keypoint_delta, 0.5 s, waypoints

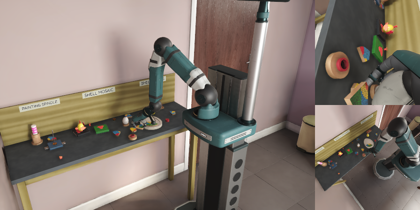R -121 852 1527, 4 89 46, -100 0 9, 28, tips 15 16 125, 15 75 125, 6 44 65. Base. Camera 924, 0 42 91, 100 0 0

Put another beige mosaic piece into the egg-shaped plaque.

R563503608514499489547499504t500508499i501493499m500500500 B500500500
